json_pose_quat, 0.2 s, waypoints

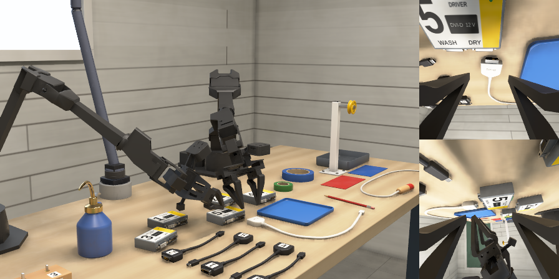R 417 -33 70, 14 82 -55, -98 20 4, 66. L 472 57 58, 43 -7 -90, 17 98 0, 56. Camera 1202 -1016 456, -62 77 -18, 78 63 0
{"right": {"position": [0.417, -0.033, 0.070], "rotation": [0.353, -0.548, 0.690, 0.313], "gripper": 0.066}, "left": {"position": [0.472, 0.057, 0.058], "rotation": [0.223, 0.085, 0.971, -0.018], "gripper": 0.056}}

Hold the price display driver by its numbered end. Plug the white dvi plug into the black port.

{"right": {"position": [0.418, -0.032, 0.068], "rotation": [0.354, -0.551, 0.688, 0.311]}, "left": {"position": [0.473, 0.056, 0.056]}}
